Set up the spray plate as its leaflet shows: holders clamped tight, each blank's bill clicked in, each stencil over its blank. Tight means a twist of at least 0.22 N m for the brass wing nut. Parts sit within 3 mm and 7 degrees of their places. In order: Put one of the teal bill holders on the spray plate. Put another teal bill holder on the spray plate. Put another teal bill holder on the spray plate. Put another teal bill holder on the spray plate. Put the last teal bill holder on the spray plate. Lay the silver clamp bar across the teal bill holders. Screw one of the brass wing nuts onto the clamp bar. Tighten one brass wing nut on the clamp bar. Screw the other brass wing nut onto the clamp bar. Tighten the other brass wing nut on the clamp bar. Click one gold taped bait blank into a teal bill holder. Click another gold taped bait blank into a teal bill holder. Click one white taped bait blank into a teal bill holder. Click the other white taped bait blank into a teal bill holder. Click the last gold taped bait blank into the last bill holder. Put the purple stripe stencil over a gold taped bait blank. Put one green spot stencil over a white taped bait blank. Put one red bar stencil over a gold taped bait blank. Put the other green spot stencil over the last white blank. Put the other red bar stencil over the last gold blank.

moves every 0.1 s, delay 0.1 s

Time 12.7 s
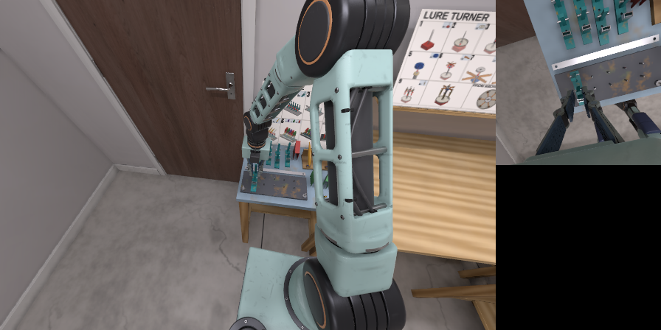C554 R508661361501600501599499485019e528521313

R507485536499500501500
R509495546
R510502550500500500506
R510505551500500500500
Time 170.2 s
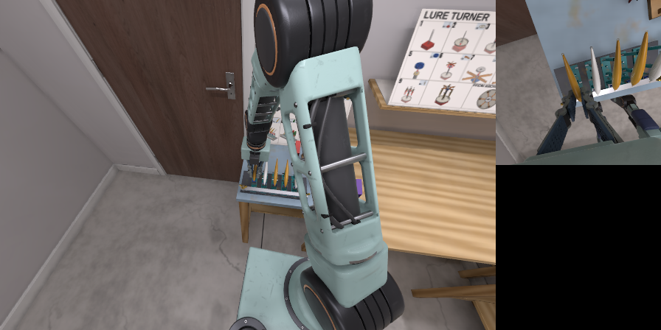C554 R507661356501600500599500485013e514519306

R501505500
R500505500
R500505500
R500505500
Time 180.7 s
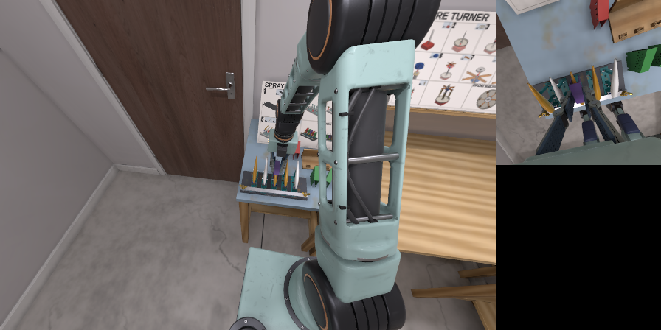C554 R530657361501600499599499485020e528517308

hold
hold
R500500500500500500515
R500500500500500500510
hold
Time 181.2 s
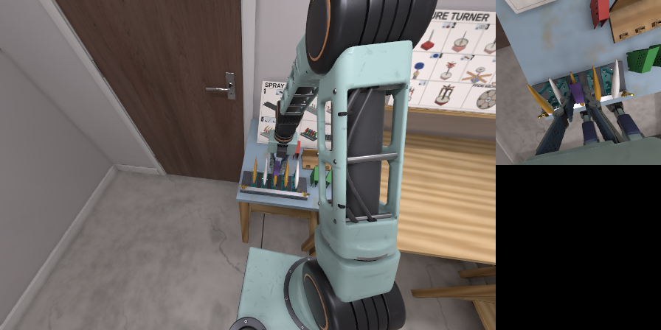C554 R530657361501600499599499485022e528517308

hold
hold
hold
R500493500
R500484500
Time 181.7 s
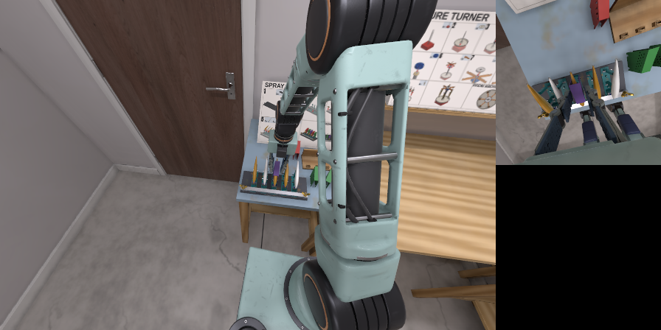C554 R530656361501600500599499485031e528516308

R500473500
R502467500500500500503
R510473499500502500503
R521483499500503500500
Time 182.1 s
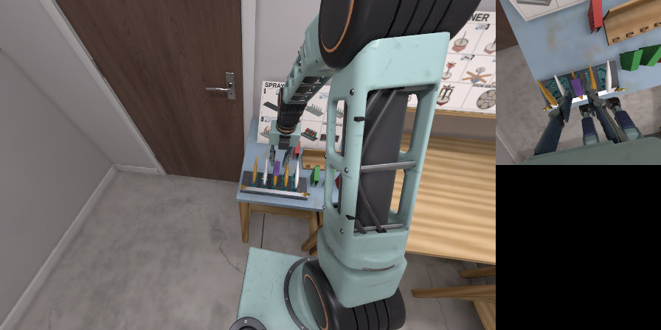C554 R532644361501600500599499483034e529511300

R534495498500505500500
R544503497499508500500
R548507497499509501500
R549507498500510501500
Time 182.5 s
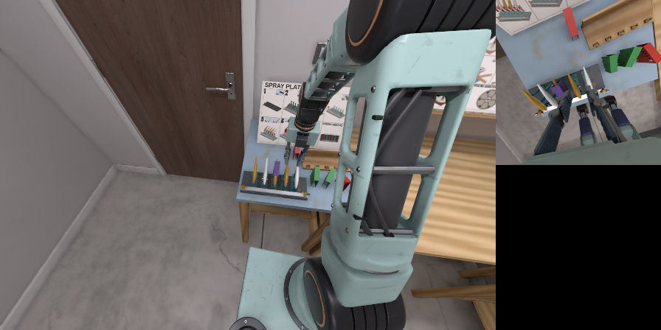C554 R549644359500600499596499473034e536511300

R549507497501511500500
R549507497501511499500
R548507497500510500500
R549507498500509500500
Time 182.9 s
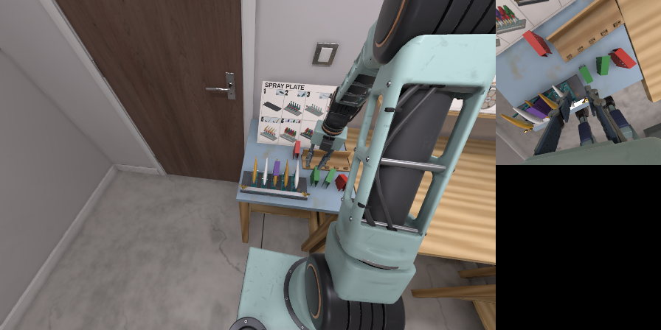C554 R571647358500600500591500458034e546513303

R546510497500508500500
R541513497500507499500
R526517498500505499500e510512512
R511518500
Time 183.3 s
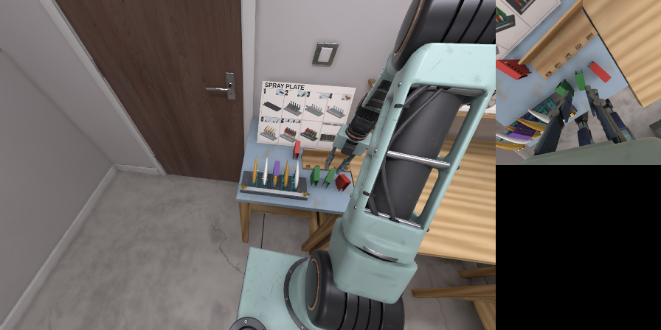C554 R587652357500600499586500449034e552517307

R503513501
R501506500
R500502500
hold
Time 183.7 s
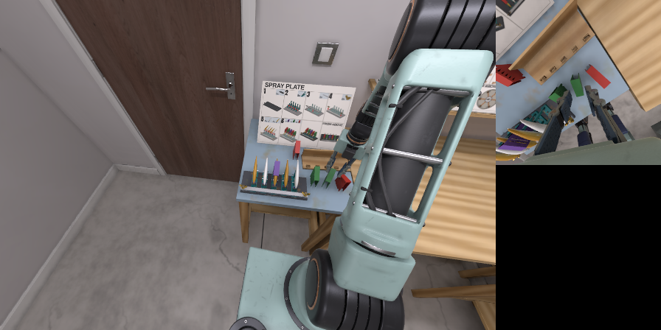C554 R589656357500600500586500449034e554520310

hold
hold
R499506500501501500500
R499513500
R500518499500501499500
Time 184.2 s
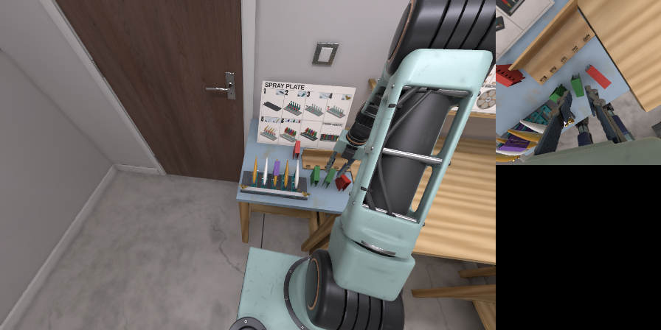C554 R588657357500600500585500448034e555520311

R500518500
R499514500
R500509500
hold
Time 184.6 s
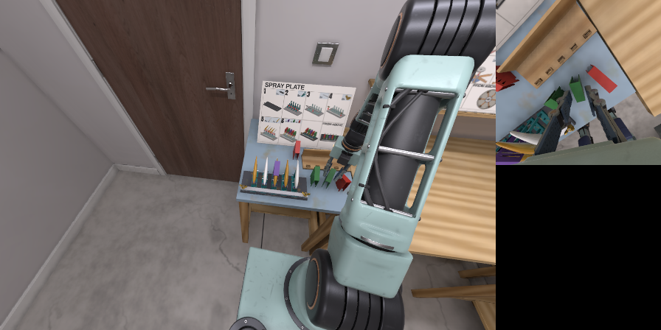C554 R588665357501600500585499447034e556525315

R500501500
hold
R500500500500500500466
hold
hold
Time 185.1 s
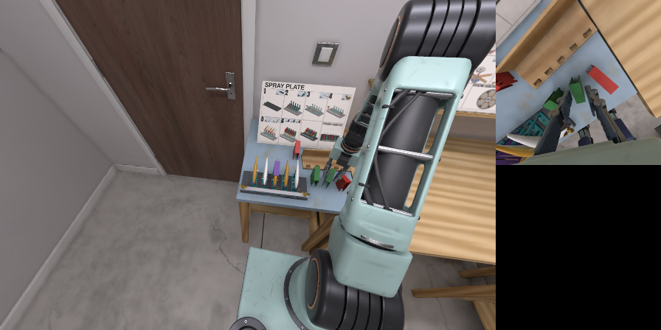C554 R588666357501600500585499447033e556525315

hold
hold
hold
hold
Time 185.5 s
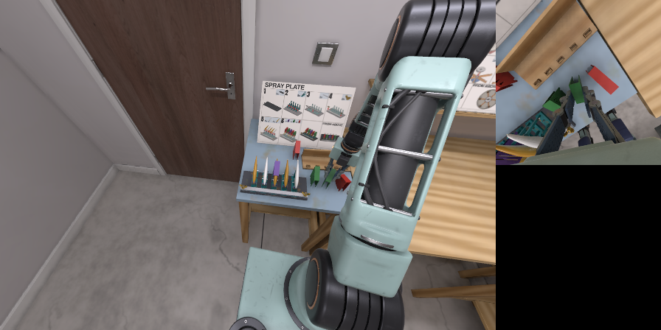C554 R588666357501600500585499447021e556525315

hold
R500492500
R500482500
R500470500
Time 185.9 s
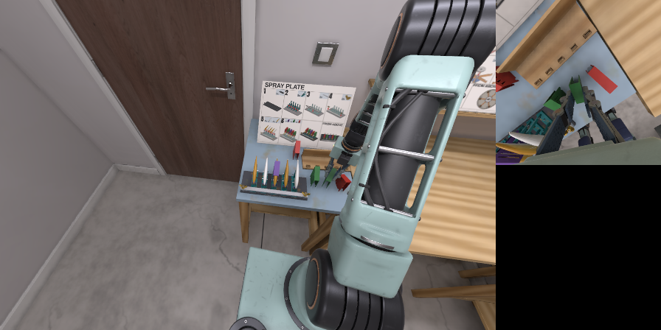C554 R588663357501600500585499447020e556524314

R499463500500499500500
R493462500500497501500
R485466500499495501500
R471473500499491500500
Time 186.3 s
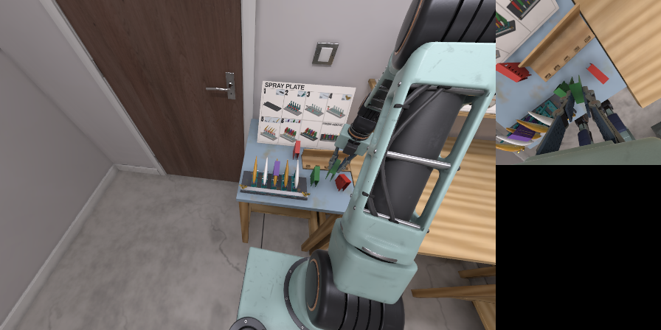C554 R585646357500600501587500451020e550514304

R459480500499487500500
R453484501500484500500
R453485501500484500500
R454487500499486500500
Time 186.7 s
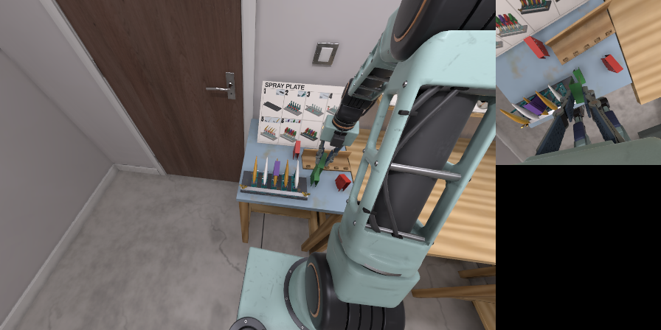C554 R568639357501600501595499468020e544510298

R458489500499488501500
R470499501500491501500
R483508500500495501500
R492510501
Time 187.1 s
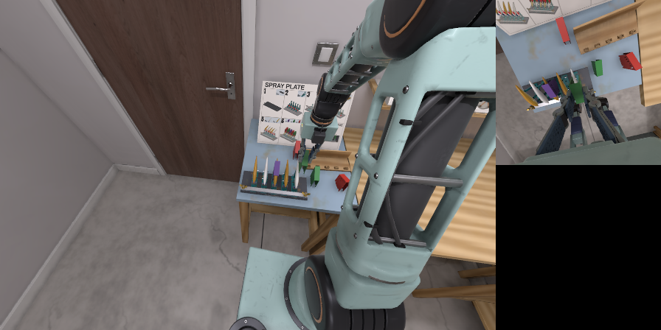C554 R553636357501600500599499484020e538507294

R497506501
R500502500
hold
hold
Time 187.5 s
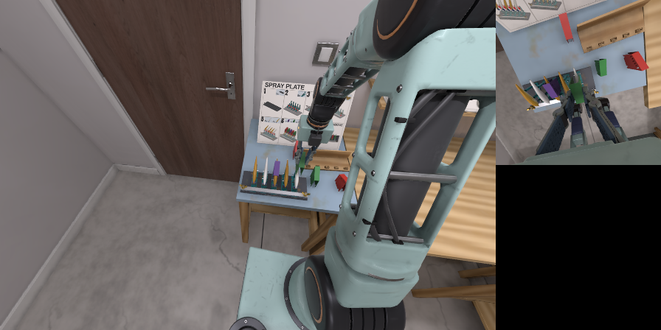C554 R551639357500600500599500485020e538508295

hold
R501505500
R501510500500499499500
R500516500
R500521500
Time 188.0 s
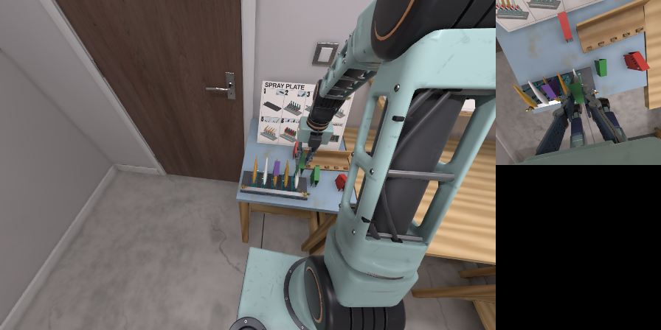C554 R552641358501600500599499486020e538509298

R500526500
R500527500
R500522500
R500516500
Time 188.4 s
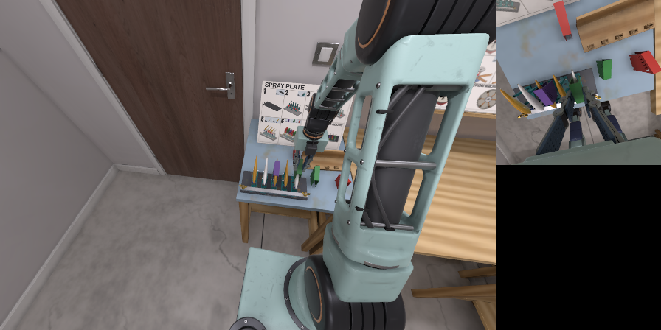C554 R552653357501600500599499486020e539514305

R500511500
R500508500
R500504500
hold
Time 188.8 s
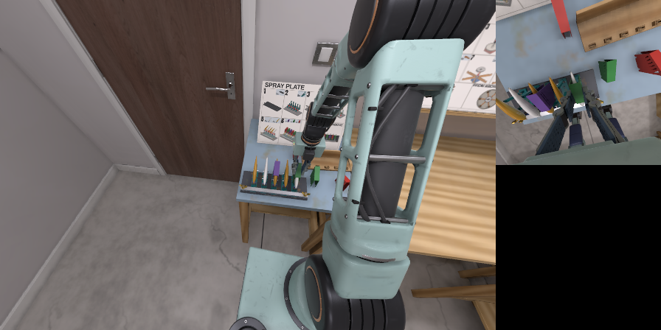C554 R552657357501600500599499486020e539516308

R500500500
hold
R500500500500500500514
R500500500499500500510
hold
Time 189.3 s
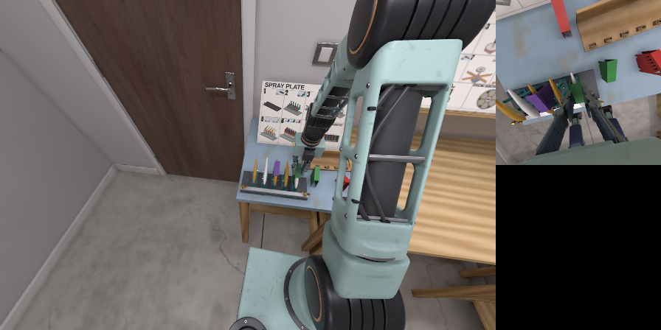C554 R552657357501600500599499486022e539516308

hold
hold
hold
R500492500
R500482500
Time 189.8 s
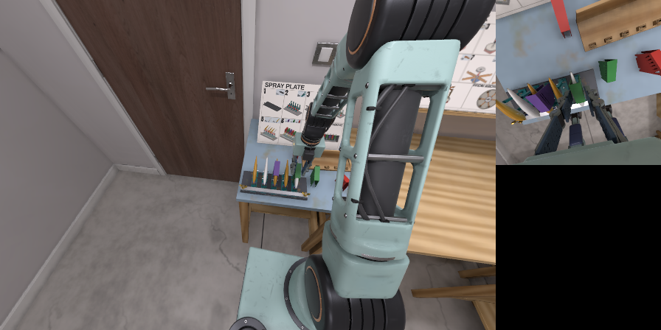C554 R552657357501600499599499486031e539515307

R500472500501502500500
R502468499500506500503
R511475499500517500500
R522487499500529500500
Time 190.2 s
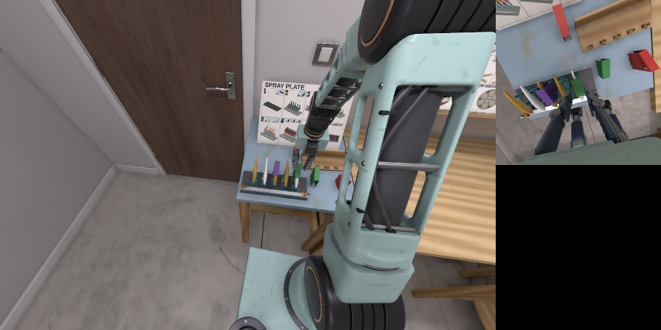C554 R552646357501600500598499481031e538511300

R527499499500539501500
R529505499500544500500
R527508499499545500500
R525507499500546500500e496508513
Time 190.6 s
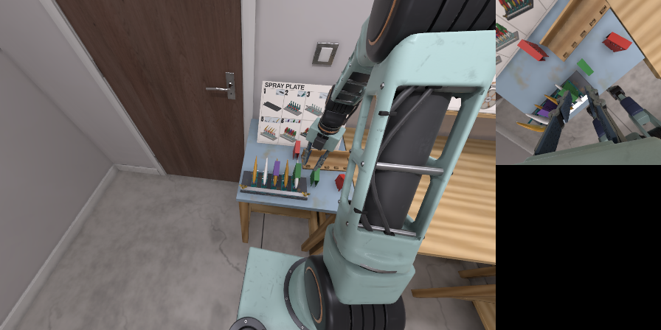C554 R563644357500600500574500433034e539511301

R524507498500546499500
R523507499500546499500
R523507499500546500500
R523506499500545500500
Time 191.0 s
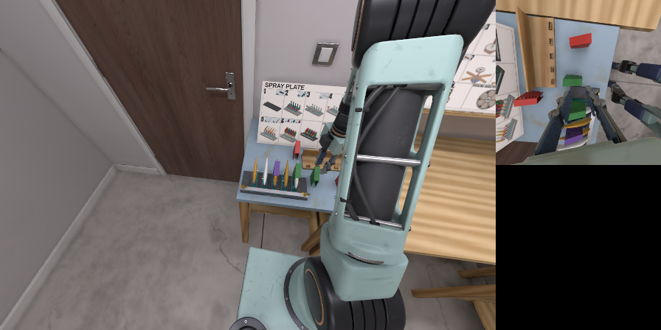C554 R574647356500600500513499401034e538515306

R524506499500546499500
R523507499500546499500
R524507499500546499500
R525507499500546499500
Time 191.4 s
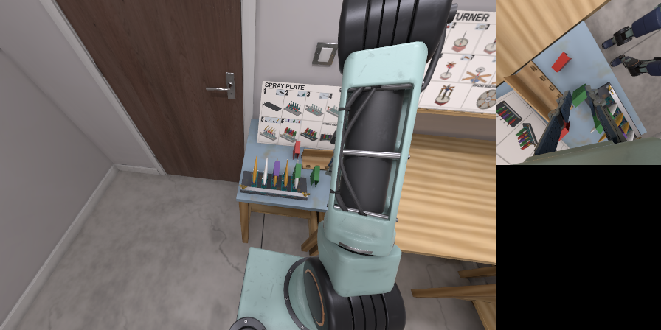C554 R585651355500600499439499421034e537521314

R527508499501545500500
R529509498501544500500
R529508498500538499500
R525507499500529499500
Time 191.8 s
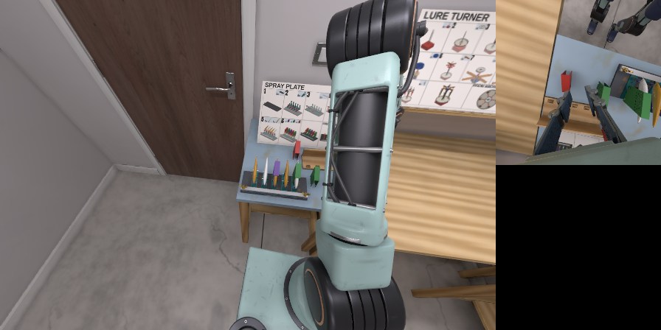C554 R597654355500600500403500476034e540529321

R515505500500516500500
R506504499500506500500
hold
hold
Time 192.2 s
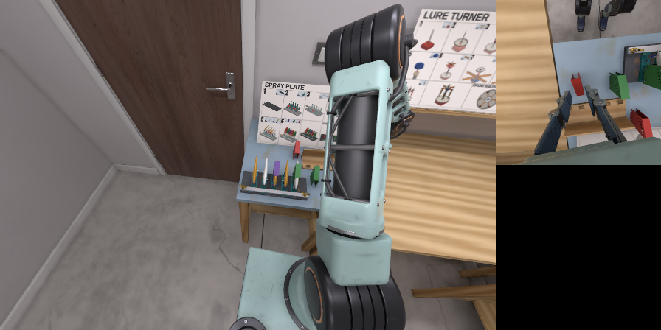C554 R603656354500600500400500498034e542531323

hold
hold
R500507500
R499514499500499500500
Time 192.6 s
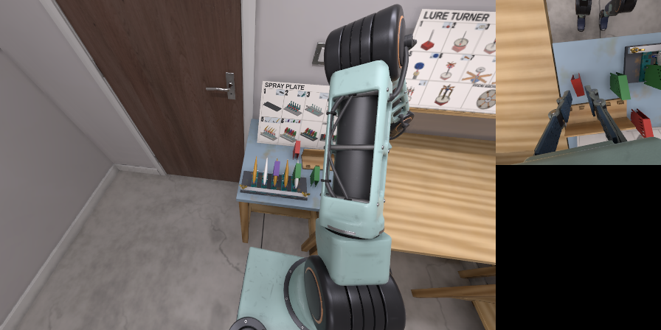C554 R603657354500600500400500497034e542531323

R499518499
R500518500
R501515500
R500509500
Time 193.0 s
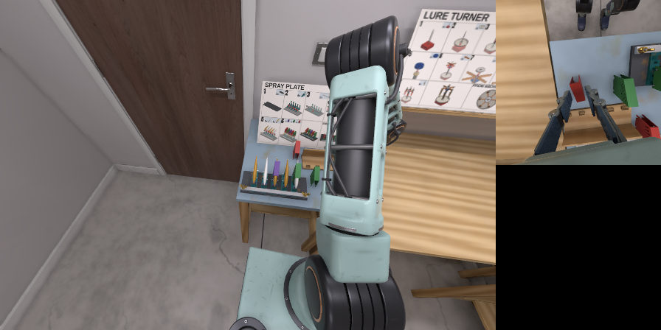C554 R603665354500600500400500497034e544536326

R500504500
hold
hold
R500500500500500500466
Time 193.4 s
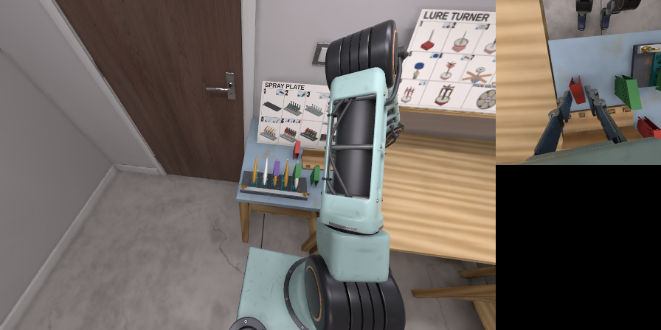C554 R603666354500600500400500497034e544536326

hold
hold
hold
hold
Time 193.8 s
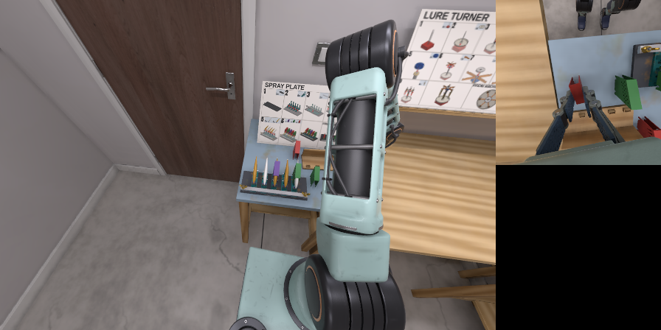C554 R603666354500600500400500496021e544536326

hold
hold
hold
R500492500
R499482500500498500500
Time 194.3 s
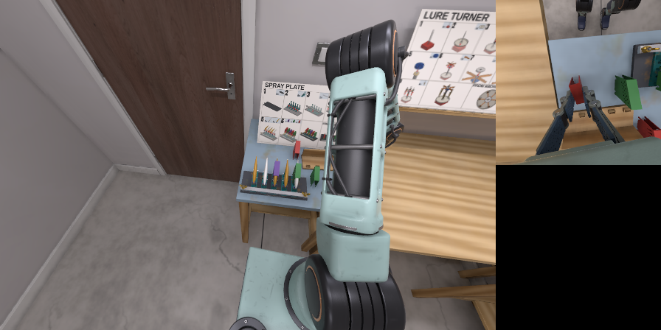C554 R603665354500600500400500497020e544535326

R496472500500490500500
R492466501500481500500
R483467501500470500500
R474471501500461500500
